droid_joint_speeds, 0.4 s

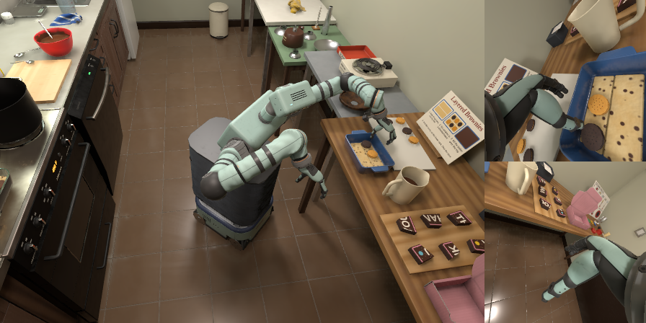R joints 157 96 -86 117 -116 112 -162, 499 -256 1041, 0 0 -100, 100 0 0, 81, tips 13 -10 103, 18 89 104, 3 90 105. L joints 118 83 -61 106 114 -108 92, 614 250 957, 0 0 -100, -99 -12 0, 58, tips 13 -4 105, 18 -75 106, 4 -75 105. Torso joints 53. Base. Camera 636 -908 1858, -36 55 -75, 81 59 4

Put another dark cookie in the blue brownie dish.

[0.00, 0.00, 0.00, 0.00, 0.00, 0.00, 0.00, 0.00, 0.000, 0.000, 0.000, 0.000, 0.000, 0.000, 0.000, 0.000, 0.000, -0.26, 0.46, 0.18, -0.16, 0.05, 0.27, -0.71, 0.26, 0.000, 0.000, 0.000, 0.000, 0.000, 0.000, 0.000, 0.000, 0.000, 0.000, 0.000, 0.000, 0.000]
